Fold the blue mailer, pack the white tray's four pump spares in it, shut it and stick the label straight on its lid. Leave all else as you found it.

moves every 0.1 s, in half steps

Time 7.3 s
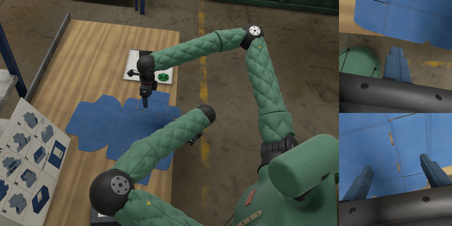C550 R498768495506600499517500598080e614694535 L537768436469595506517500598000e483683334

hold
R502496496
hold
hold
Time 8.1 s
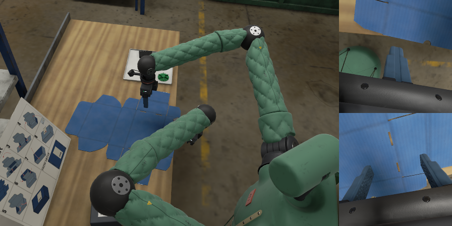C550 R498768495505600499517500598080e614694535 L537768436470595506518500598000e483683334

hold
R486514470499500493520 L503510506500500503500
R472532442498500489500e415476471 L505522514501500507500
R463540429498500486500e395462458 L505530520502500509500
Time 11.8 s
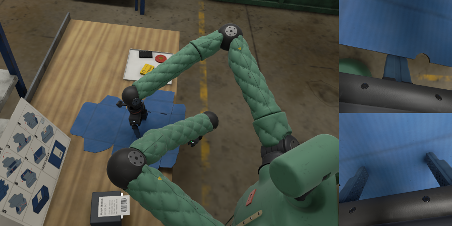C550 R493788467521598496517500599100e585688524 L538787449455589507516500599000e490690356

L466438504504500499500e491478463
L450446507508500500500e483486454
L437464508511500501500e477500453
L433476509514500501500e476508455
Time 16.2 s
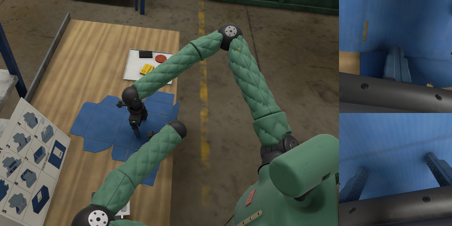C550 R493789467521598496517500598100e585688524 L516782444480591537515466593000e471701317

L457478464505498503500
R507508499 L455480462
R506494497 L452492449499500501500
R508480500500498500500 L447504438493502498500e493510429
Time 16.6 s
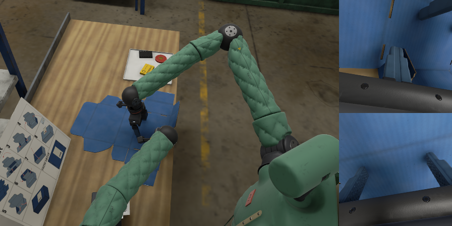C550 R493788467522598496517500598100e586688524 L505781435479590537516466593000e469702304

R529480520502498511500 L443506436486502494500e496506436
R552492542504500523500 L439498444481504490500e497506452
R568502555504500529500 L437492454475504487500e498508467
R561506550504500529500 L433490461473504484500e497510481
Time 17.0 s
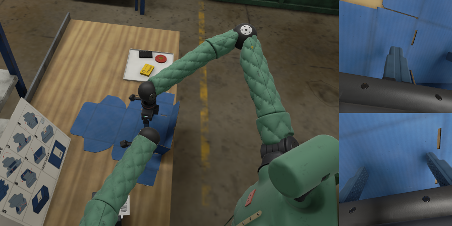C550 R504787476505600499517500599100e604691532 L492780424487596524516478596000e469701292

R537512529503500519500 L424494466473504484500e496514496
R511512506 L415498471474502486500e495514510
R500510497 L411500475474502486500
L420498480475502487500
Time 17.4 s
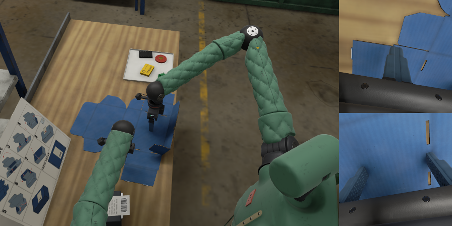C550 R507789478500600500517500599100e613695535 L474780418499600505517496599000e469703291

L451496490483500493500
L487496498
hold
hold
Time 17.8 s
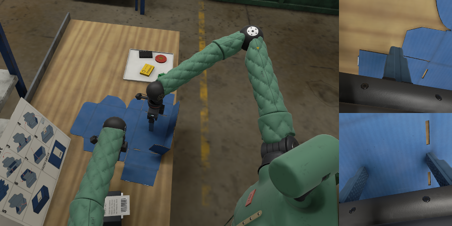C550 R507789479500600500517500599100e613695535 L470780418500600500517500599000e469703293

R503508497 L497532494
R503512497 L496562493501500501500e491536508
L499554496
L500526503
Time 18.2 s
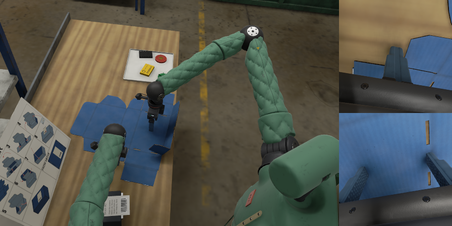C550 R507789479500600500517500599100e613695535 L469789417500600500516500599000e467707293

L502508511
L505500517
L505496514507500499500
L502492509517500498500
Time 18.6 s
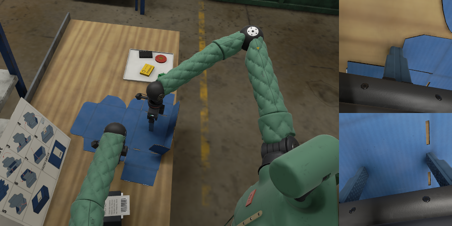C550 R507789479500600500517500599100e613695535 L469790420500600503516497599000e467709295

L503488506529500496500
L504486507534500493500
L505486506533502495500e496536450
L505488506526502496500
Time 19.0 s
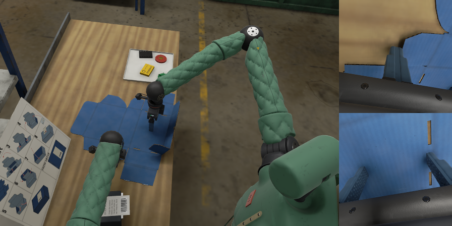C550 R507789479500600500517500599100e613695535 L469788421504597524517476596000e466714284

L507486507523500496500
L507488507521500497500
L505490509521500497500
L507490510523500496500
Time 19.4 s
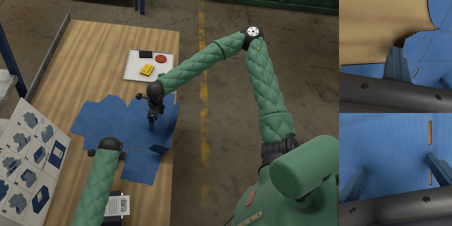C550 R507789479500600500517500599100e613695535 L469786422505593537515462591000e466719277

L507488510523502496500
L508488512523502496500
L509486519520500495500
L511480528517500495500
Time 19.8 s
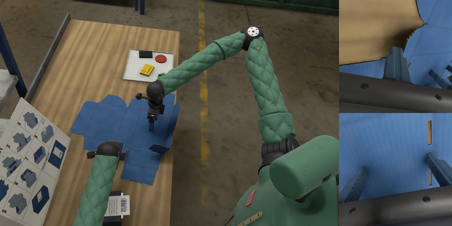C550 R507789479500600500517500599100e614695535 L470784424508587549514450586000e466725271

L509472534503500500500e495494534
L509466537487500504500e496460568
L510466544474500504500
L509474549467500505500
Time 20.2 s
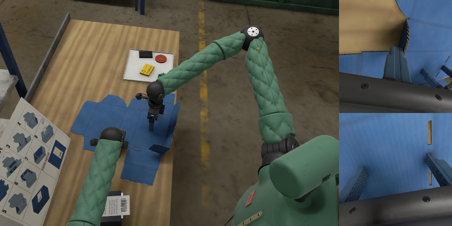C550 R507789479500600500517500599100e614695535 L472777434507591540515459590000e466718283

L510484556463500506500
L511500557463500506500
L510514553463500506500e518466637
L509526546464500508500
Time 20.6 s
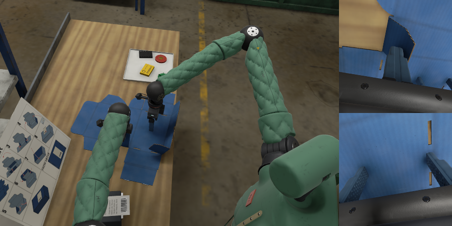C550 R507789479500600500517500599100e613695535 L474778444503599517516483597000e468708310

L508534539471500507500
L506540527480500505500
L504532513489500502500
L503524506
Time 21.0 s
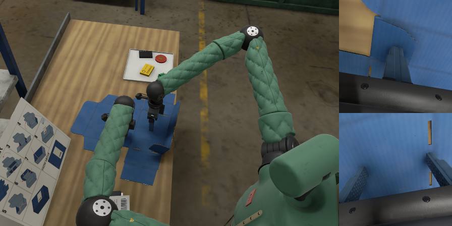C550 R507789479500600500517500599100e613695535 L475787451500600500517500599000e472707326

L501512501
L499496496502500496500
L486464488501502480500
L469434480501504459520e488536484
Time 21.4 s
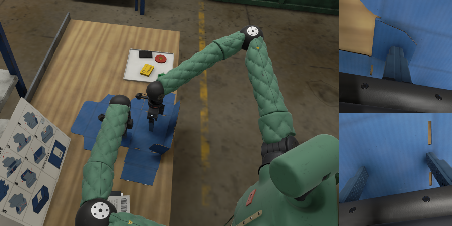C550 R507789479500600500517500599100e613695535 L473783450510600500518499598000e471710325

L449428473502504439500e485560489
L440444466500506428540e487582504
L446468455500506422535e488598508
L465492449501506424500
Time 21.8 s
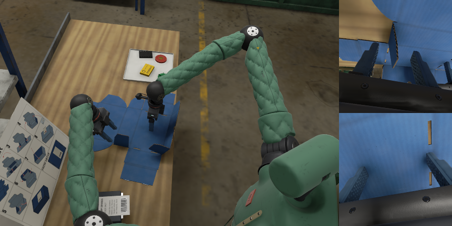C550 R507789479500600500517500599100e613695535 L463773444552585499519490598056e468723322

L487508461501506432500
L501510480500506443500
L507506496500504467500
hold
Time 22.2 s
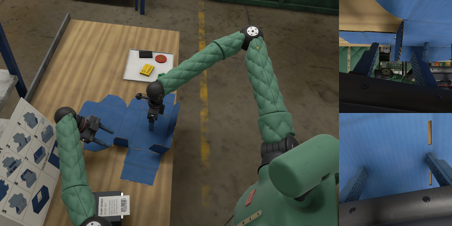C550 R507789479500600500517500599100e613695535 L461775439581558497517482597056e467740324

hold
hold
L516510497504500499485
L531522499510502496460e500526497
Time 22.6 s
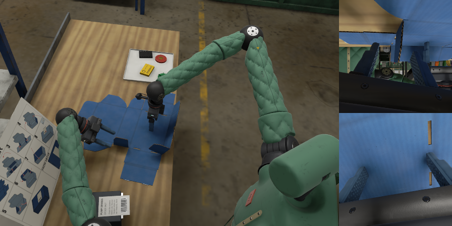C550 R507789479500600500517500599100e613695535 L462776439581558497517481597054e467741323

L536528495520502495460
L533524492527500494468
L518514490520500495500
L512506495
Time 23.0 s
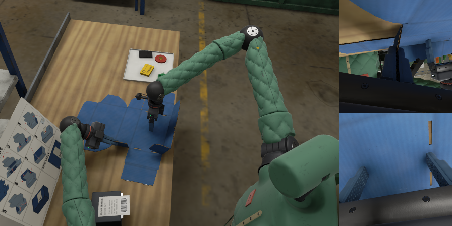C550 R507789479500600500516500599099e613695535 L467780438583555506516466592002e466748316

L510506499
L510504499500500503500
L513500499499500514500
L518494500497500530500
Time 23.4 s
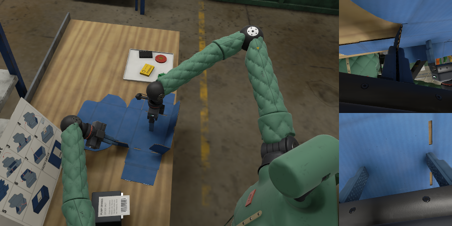C550 R507789479500600500516500599099e613695535 L468780438581558506517466592002e466746315

Re483508499 L527488500496498547500e498432491
L531486499495498558500e499414484
L536488498495496563500e502410487
L537490499497496562500e507410493
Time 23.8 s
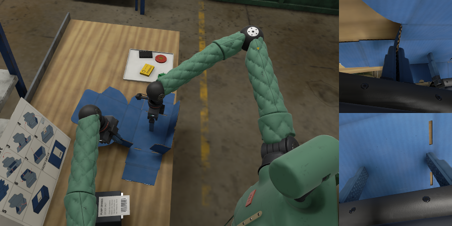C550 R507789479500600500516500599100e613695535 L472776438552585506525478594002e465728310

L538494498495494563500
L541498498497492565500
L541504498498492561500
L541508498500492559500
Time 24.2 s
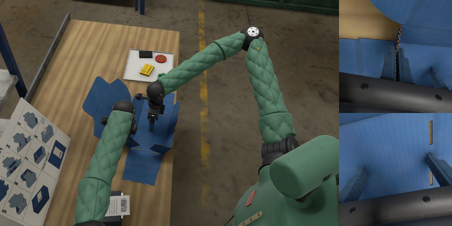C550 R507789479500600500515500599100e613695535 L480774438498600508525493597002e469705309

L540514496500490559500e530418540
L538520498501488558500e534424553
L534524496504490553500e532442557
L529526496505494544500e527464557
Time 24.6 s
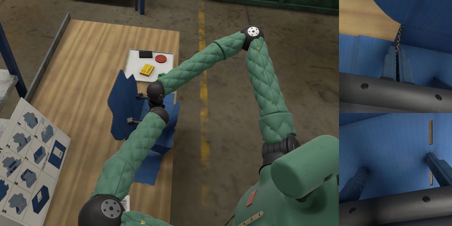C550 R507789479499600500515500599100e613695535 L487774438453588509518499598002e477686318

L520526495504498531500e519484548
L513526496503500521500e512496537
L506528497502500511500
L500530497500500503500
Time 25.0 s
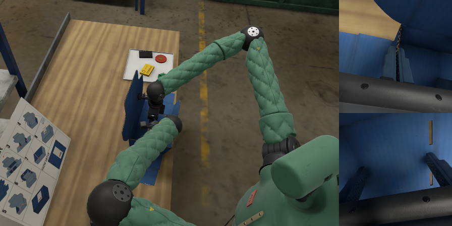C550 R507789479500600500515500599100e612695535 L490776438438578511517500599002e482680325

L496532498
L493534498
hold
hold
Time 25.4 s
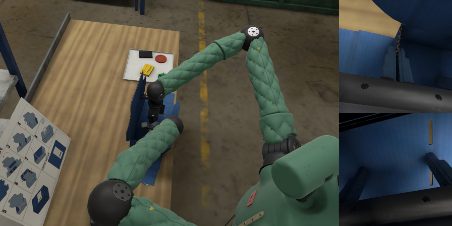C550 R507789479499600500516500599100e612695535 L491777437438578511517500598002e482681326

hold
hold
R510490523497502503460 L489522499
R519470548494502508460 L490518498
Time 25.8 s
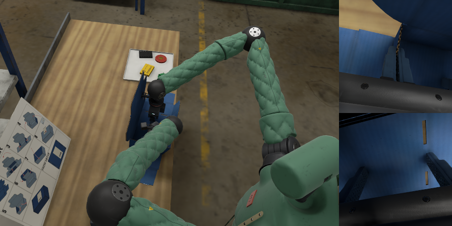C550 R508788482498600499517502599098e615696536 L490778438439578511517500598002e482681326

R533468567489504515460
R544478576487504522460 L496518498
R550492579486504523460e632604527
R550494579486504523460e628614517
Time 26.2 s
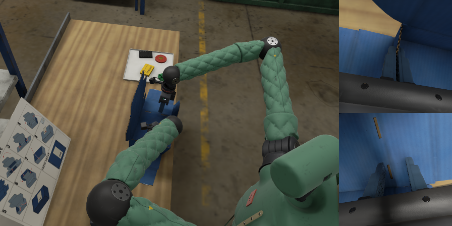C550 R517785499483598489518514597024e642712542 L490778438439578511517500598002e481681325

R547494579486502523465e623612505
R548494575487502522500e615616496
R561498553488504519500
R572500527491504516500
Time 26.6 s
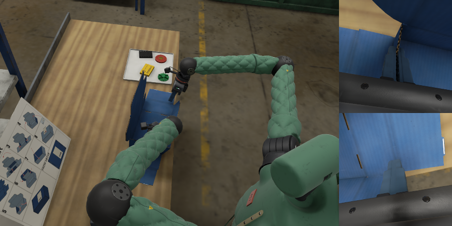C550 R527784512469593481517525595000e668738541 L490778438439578511517500598002e481681325

R579502501493504517500
R576504480495504515500
R542506451
R497506433
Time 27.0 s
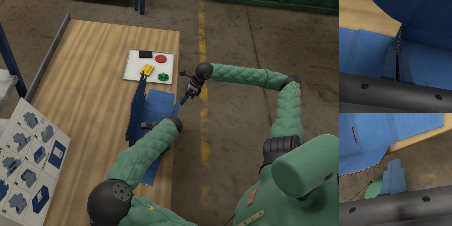C550 R541785508459588478517531594000e686762533 L490778438439578511517500598002e481681325

R451498458497500497500
R429488496493498495500
R425476503492498497500
R431470484492498497500
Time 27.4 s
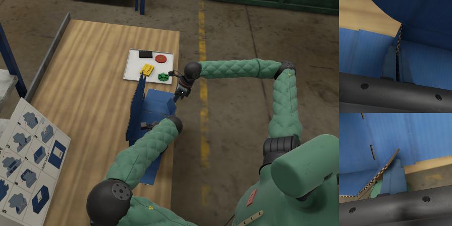C550 R527783503462588474517535592000e673745539 L490778438439578511517500599002e481681325

R440468460493498495500
R451474442496498496500 L497518497499502499500
R468484432497498497500e442438507
R488496430500498497500
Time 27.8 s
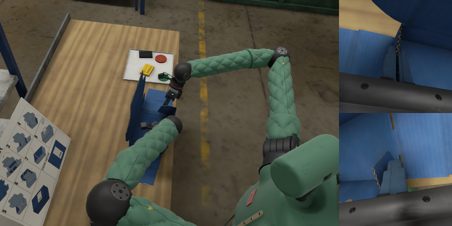C550 R518779491465589471516536592000e659726542 L490778438439578511517500599002e481681325

R504504432502498496500
R516510434502498496500
R530518444503500497500
R536520454503500497500
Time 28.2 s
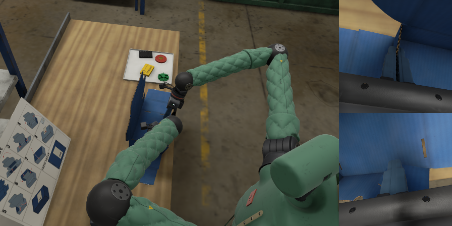C550 R522783479468591473517534593000e654722542 L490778438439578511517500599002e481681326

R525510474500498497500
R509502492
R491492516499500501500
R477482534497502503500
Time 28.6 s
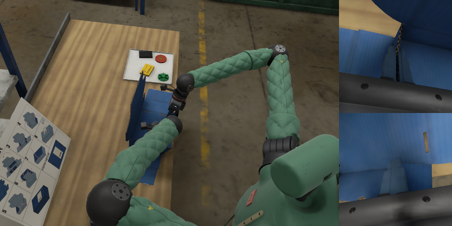C550 R523783478469591472516534593000e655723542 L490778438439578511517500599002e481681325

R469478544497502503500
R472480547496500504500
R488486565494500505500
R506492575493502507500
